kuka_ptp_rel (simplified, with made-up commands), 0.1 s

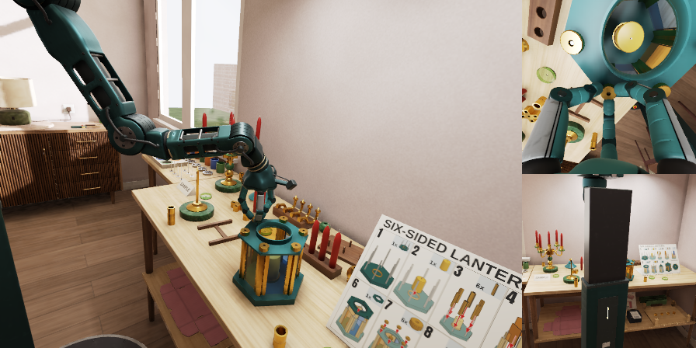R joints 49 24 76 26 -69 139, 438 -337 172, 0 0 -100, -98 18 0, 18, tips 0 -19 152, 15 9 151, -14 8 151. Torso joints 832. Base. Camera -92 -797 544, 72 62 -33, 67 -73 9

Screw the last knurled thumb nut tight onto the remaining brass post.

PTP_REL {A1 -0.01, A2 -0.06, A3 0.14, A4 -0.02, A5 -0.05, A6 0.04}
SET_thumb({thumb_x 0.0, thumb_y -1.2, thumb_z 0.0})
SET_index({index_x 1.2, index_y 0.6, index_z 0.3})
SET_middle({middle_x -1.1, middle_y 0.3, middle_z -0.1})
